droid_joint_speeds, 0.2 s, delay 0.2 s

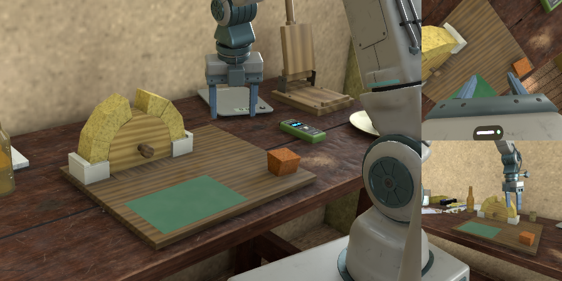R joints -3 24 -7 108 -6 42 28, 553 -46 160, 9 -13 -99, -45 -89 7, 69. Torso joints 463. Camera -338 581 569, 77 -50 -40, -52 -85 5

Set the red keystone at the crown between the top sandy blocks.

[0.65, 0.19, 0.25, 0.10, 0.15, -0.11, -1.20, 0.37, 0.000]
